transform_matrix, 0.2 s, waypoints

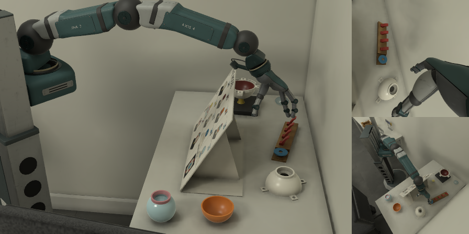R 474 -654 219, -29 -23 -93, 88 -45 -17, 96, tips 15 -16 121, 21 105 124, 4 110 123. Base. Camera -597 -1381 887, 60 65 -47, 73 -68 -2
matrix: 0.375 0.879 -0.293 0.474 0.864 -0.446 -0.233 -0.654 -0.336 -0.166 -0.927 0.219; gripper: 0.096; thumb: 0.015 -0.016 0.121; index: 0.021 0.105 0.124; middle: 0.004 0.110 0.123
base: 0.000 0.000 0.000

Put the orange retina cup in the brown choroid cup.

matrix: 0.396 0.858 -0.326 0.421 0.847 -0.479 -0.232 -0.690 -0.356 -0.185 -0.916 0.222; index: 0.021 0.109 0.122
base: 0.000 0.000 -0.001
